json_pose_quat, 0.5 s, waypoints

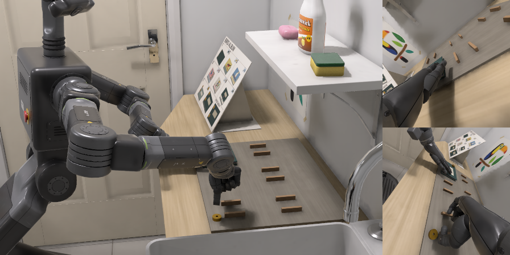R 338 -458 835, 1 0 -100, 62 79 1, 19, tips 17 23 106, 17 71 108, 6 43 74, -10 40 66, -22 39 59. L 382 -178 769, 21 -4 -98, -96 20 -22, 30, tips 56 -104 74, 26 -144 97, 4 -154 102, -18 -145 97, -40 -123 85. Base. Camera -217 -1505 1560, 38 83 -40, 90 -43 -3
{"right": {"position": [0.338, -0.458, 0.835], "rotation": [0.006, 0.327, 0.945, 0.004], "gripper": 0.019, "thumb": [0.017, 0.023, 0.106], "index": [0.017, 0.071, 0.108], "middle": [0.006, 0.043, 0.074], "ring": [-0.010, 0.040, 0.066], "little": [-0.022, 0.039, 0.059]}, "left": {"position": [0.382, -0.178, 0.769], "rotation": [0.069, -0.626, 0.772, -0.085], "gripper": 0.030, "thumb": [0.056, -0.104, 0.074], "index": [0.026, -0.144, 0.097], "middle": [0.004, -0.154, 0.102], "ring": [-0.018, -0.145, 0.097], "little": [-0.040, -0.123, 0.085]}, "base": [0.000, 0.000, 0.000]}

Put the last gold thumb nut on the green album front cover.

{"right": {"position": [0.322, -0.485, 0.813], "rotation": [0.003, 0.338, 0.941, 0.001], "thumb": [0.016, 0.024, 0.106], "index": [0.017, 0.070, 0.108], "little": [-0.021, 0.039, 0.060]}, "left": {"position": [0.380, -0.177, 0.759], "rotation": [0.046, -0.628, 0.774, -0.065], "gripper": 0.015, "thumb": [0.056, -0.103, 0.074], "index": [0.027, -0.144, 0.096], "middle": [0.006, -0.129, 0.122], "little": [-0.040, -0.122, 0.086]}}
